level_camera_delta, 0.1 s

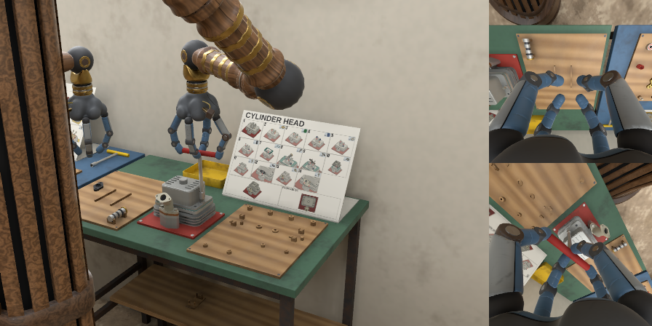R -133 579 1578, 0 100 0, -92 0 39, 103, tips 0 -62 178, 14 0 179, 0 61 178, -14 0 179. L -493 619 1710, 0 100 0, -96 0 -27, 41, tips 0 30 178, 31 0 178, 0 -30 178, -30 0 178. Base. Camera 807, 0 36 93, 100 0 0

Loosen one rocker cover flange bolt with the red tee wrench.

R504499501500450500485t501529492i461500470m502459485r531499477 L500500500500500500501i500500500m500499500r500500500 B500500500
